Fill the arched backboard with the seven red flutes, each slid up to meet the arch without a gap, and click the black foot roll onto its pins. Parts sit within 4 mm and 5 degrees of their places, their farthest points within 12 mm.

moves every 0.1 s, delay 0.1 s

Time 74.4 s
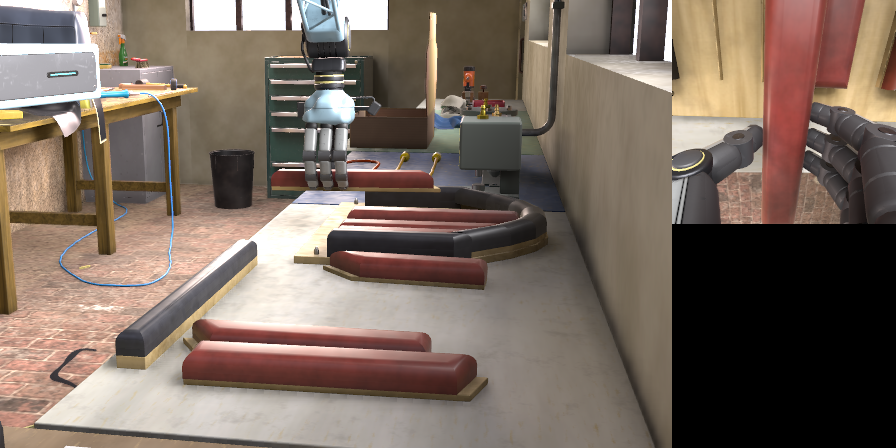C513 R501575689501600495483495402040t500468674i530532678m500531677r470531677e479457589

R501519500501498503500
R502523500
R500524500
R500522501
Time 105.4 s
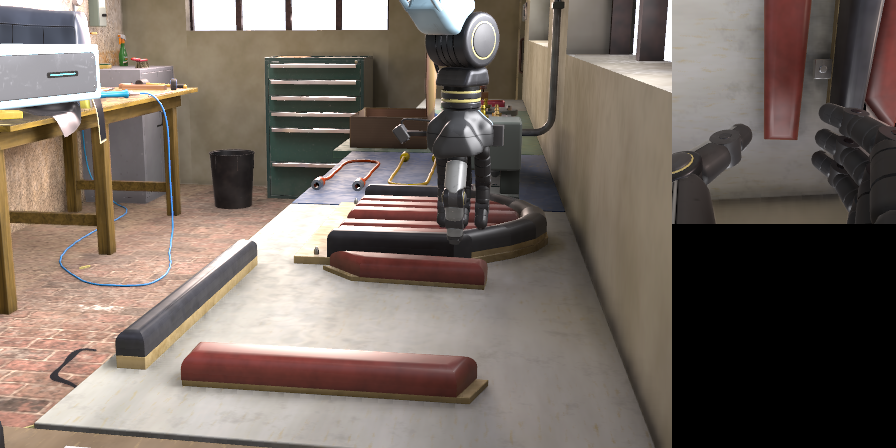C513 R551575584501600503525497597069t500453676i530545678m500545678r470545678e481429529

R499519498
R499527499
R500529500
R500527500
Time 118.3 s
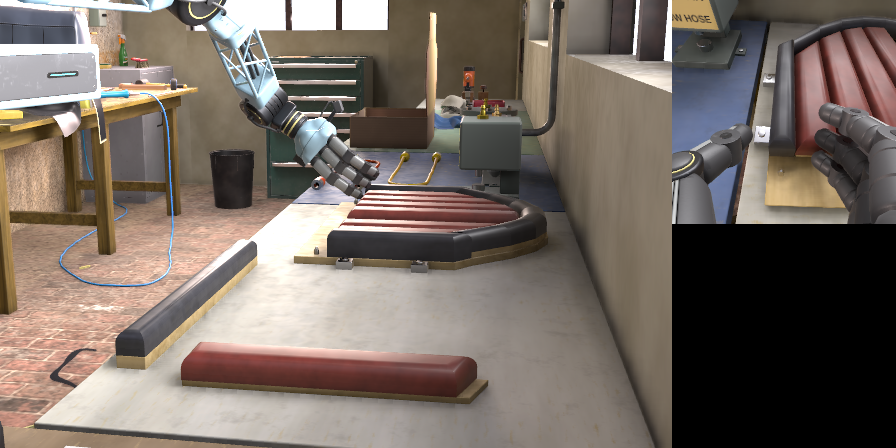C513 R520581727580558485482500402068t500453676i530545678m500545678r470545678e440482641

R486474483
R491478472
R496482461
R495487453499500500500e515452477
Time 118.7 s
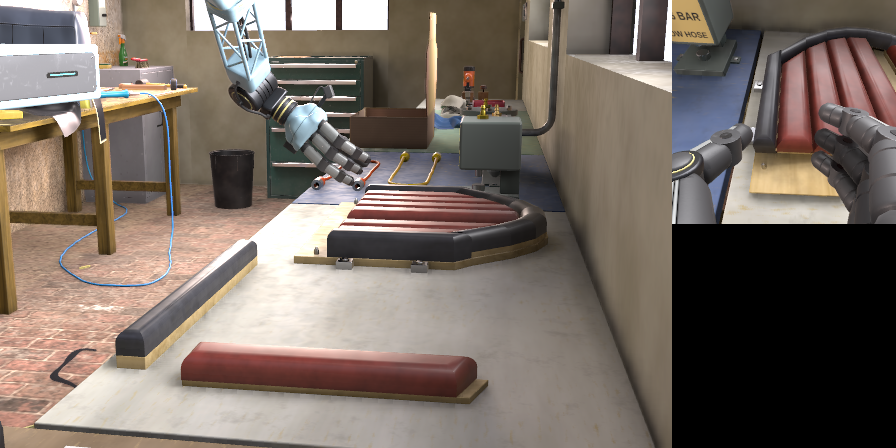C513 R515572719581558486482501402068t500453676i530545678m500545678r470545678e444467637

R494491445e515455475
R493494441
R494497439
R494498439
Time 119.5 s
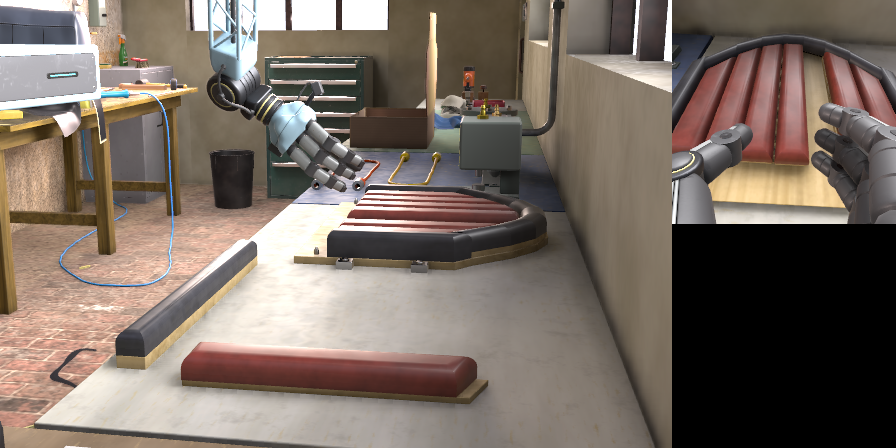C513 R510568673581557487484500401068t500453676i530545678m500545678r470545678e455436615

R494501439
R494501439
R494500439
R493500439500500500500
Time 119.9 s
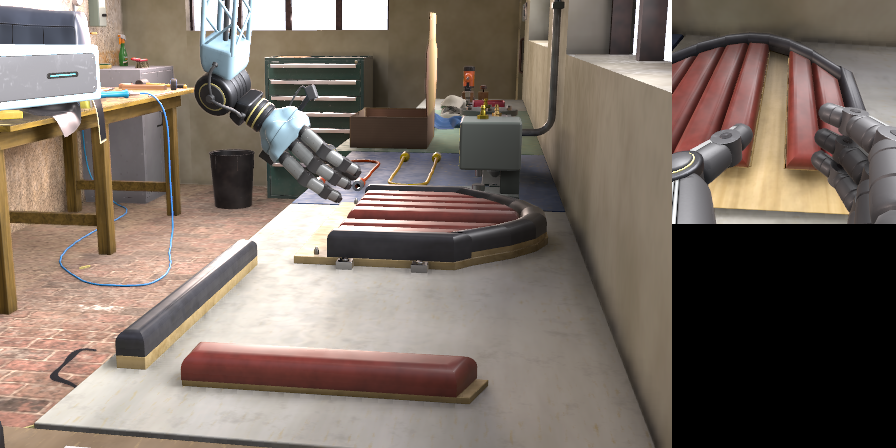C513 R507568649581557487483500401068t500453676i530545678m500545678r470545678e459427605

R493500440
R493501440
R494500440
R494500440
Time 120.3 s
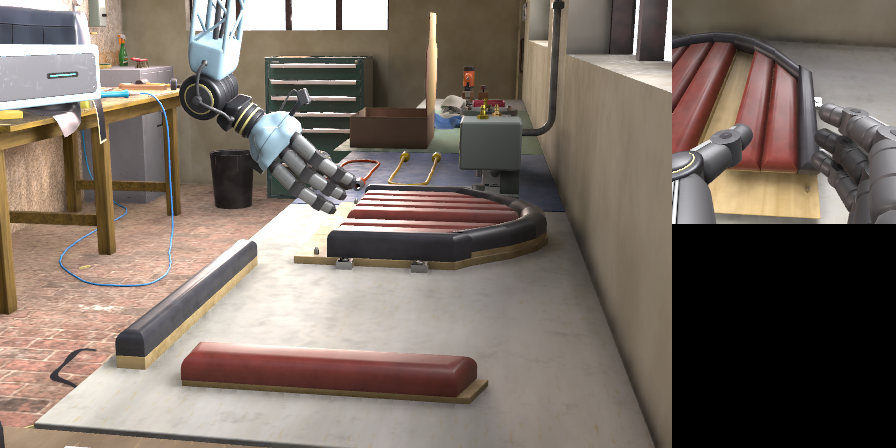C513 R504568624581557487484501401068t500453676i530545678m500545678r470545678e462421594

R493500440499500502500e507489474
R494500440500500503500e506489472
R494500440500501504500e507489467
R494501439500501504500e508490463
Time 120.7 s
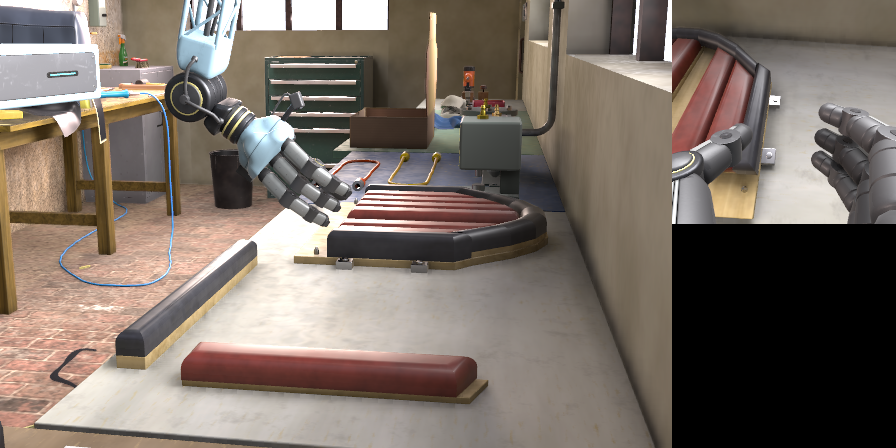C513 R502568600580559488484501401068t500453676i530545678m500545678r470545678e465416583

R494501440500500506500
R493502440501500507500
R494501440501501508500
R495501440501500509500
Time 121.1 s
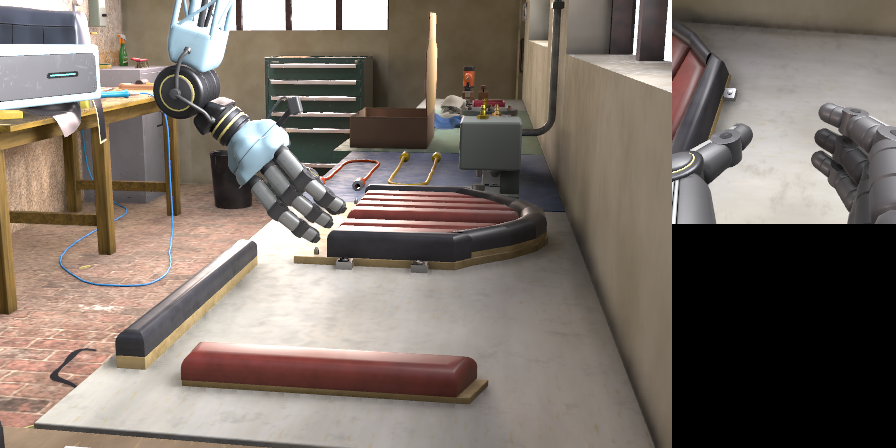C513 R499569575575566488484500401068t500453676i530545678m500545678r470544678e468412566

R494502441501500511500
R494502440502500512500e489478447
R495502440502500514500e484476448
R495502440502500515500
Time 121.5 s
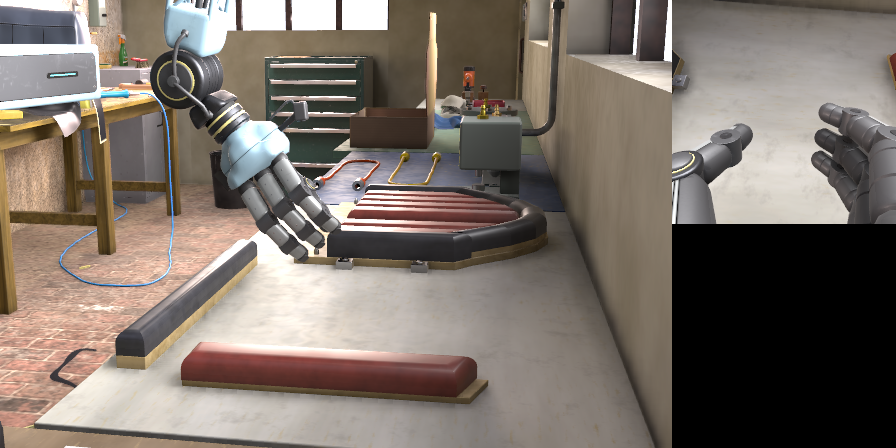C513 R497570551564576490484500401068t500453676i530545678m500545678r470544678e466404544

R495502440502500516500
R495503439502501517500
R496503440502500518500
R496504441502500519500
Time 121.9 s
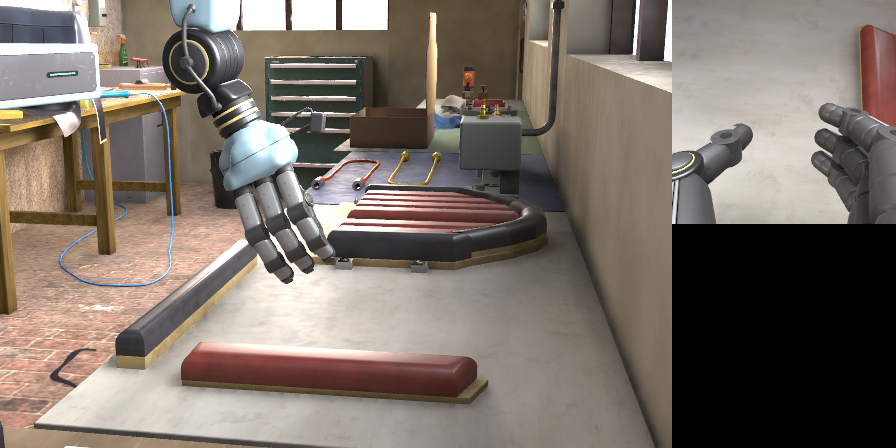C513 R494572526545589492484499401068t500453676i530545678m500545678r470544678e458396524

R496504441502500520500
R496504441502500520500
R496504442502500520500
R496505446502501519500
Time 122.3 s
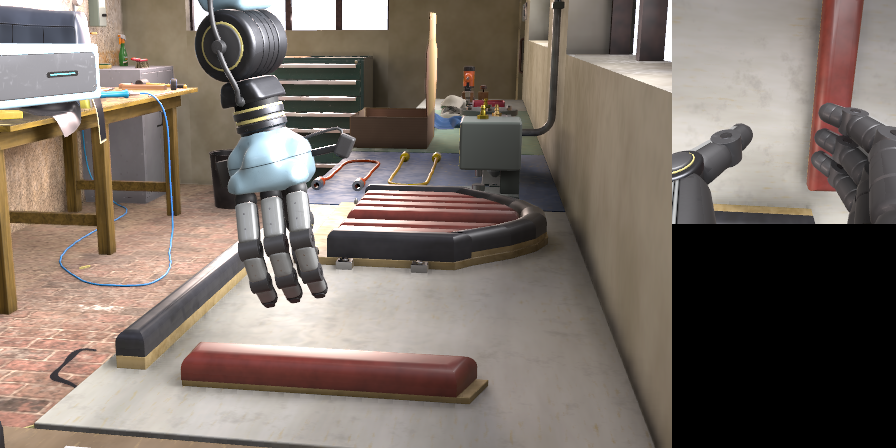C513 R492574502520598495485498401068t500453676i530545678m500545678r470545678e452393512

R498504457502501515500
R499502471501500511500
R499501485
R500500496499500502500
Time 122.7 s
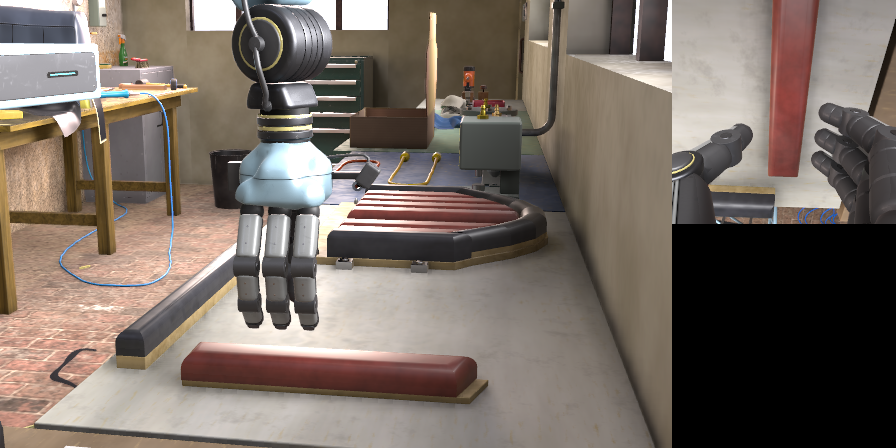C513 R491575485501600497485498401068t500453676i530545678m500545678r470545678e455397508

hold
R500500501
R500502500
R500511499
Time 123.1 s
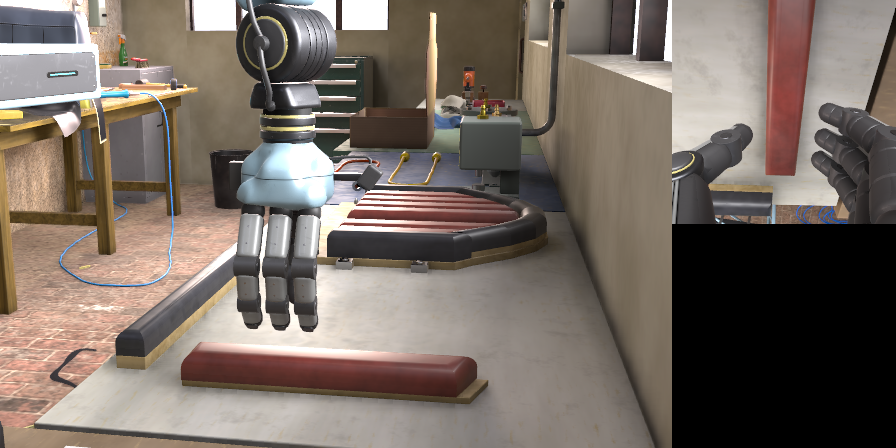C513 R491575485500600497485497401068t500453676i530545678m500545678r470545678e456397509

R499520499
R499527499
R500529498500501500500
R499528499
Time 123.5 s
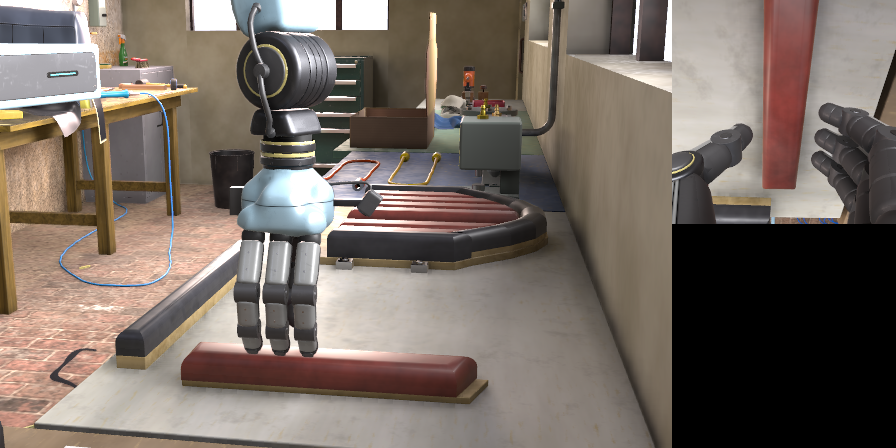C513 R490584485500600497485497401068t500453676i530545678m500545678r470544678e460403507

R500525500
R500518500
R500513500
R499507500
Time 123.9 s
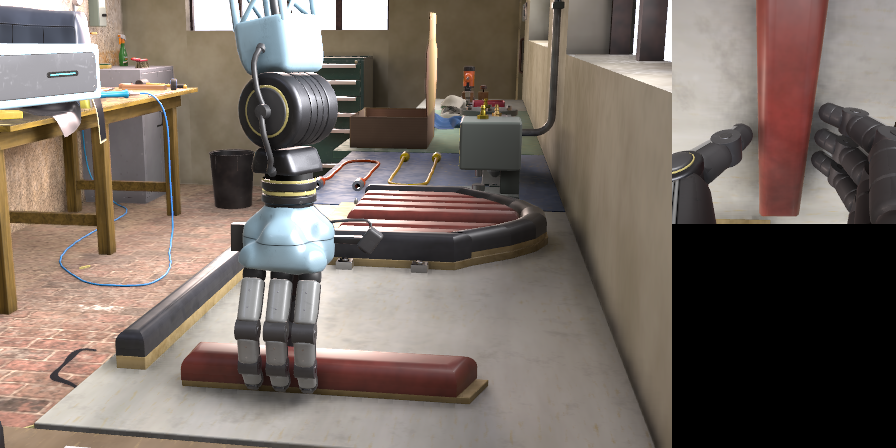C513 R490593485500600497484497401068t500453676i530545678m500545678r470545678e465411504

hold
hold
hold
hold
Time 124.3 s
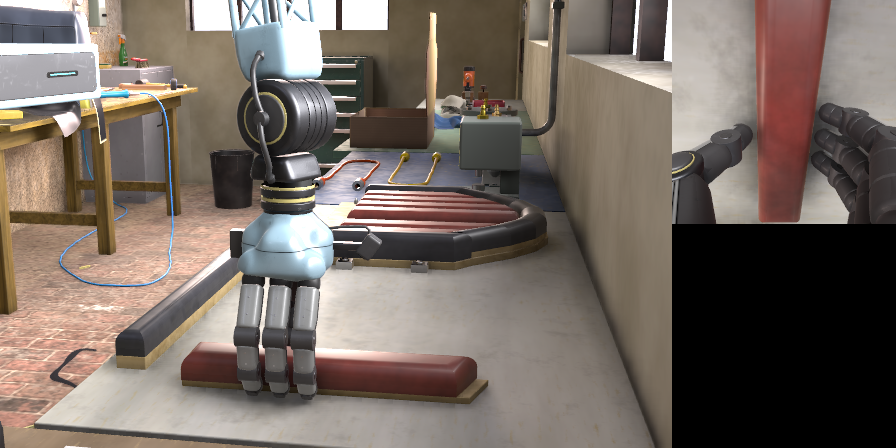C513 R490594485500600497484497401068t500453676i530545678m500545678r470545678e466413503

Rt500504500i500496500m500496500r500497500
Rt500507500i500493500m500493500r500493500
Rt500510500i500490500m500490500r500490500
Rt500511500i500489500m500489500r500489500
Rt500501500i500499500m500499500r500499500
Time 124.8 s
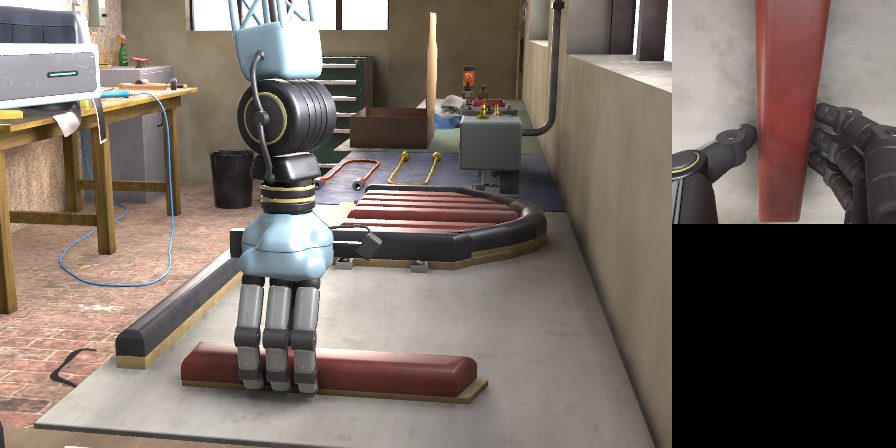C513 R490594485500600497484497401054t500460676i530538678m500537678r470537678e466413503

Rt500512497i500496499m500495499r500496499
Rt500524493i500490497m500490497r500490497
Rt500532489i500484496m500484496r500485496
R500494500t500529490m500484496r500485496
